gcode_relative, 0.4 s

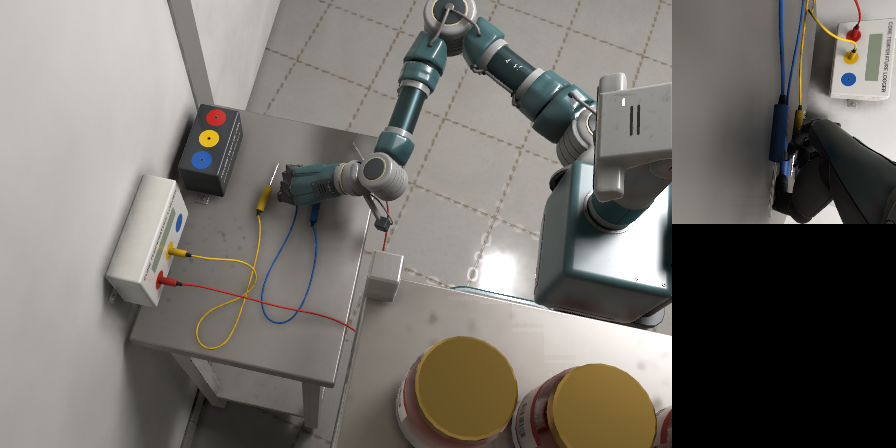R 569 -88 2, 50 -55 -66, 74 67 1, 12, tips 17 28 106, 17 66 108, 7 44 75, -10 40 66, -21 39 59. Base. Camera 392 529 1211, 6 -41 -91, -98 -22 3

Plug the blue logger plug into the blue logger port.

G91 G1 X-0.2 Y0.1 Z-2.2 A0.0 B0.0 C0.0 S3.6
M100 (thumb) 0.0 5.0 0.0
M100 (index) 1.7 -7.8 0.2
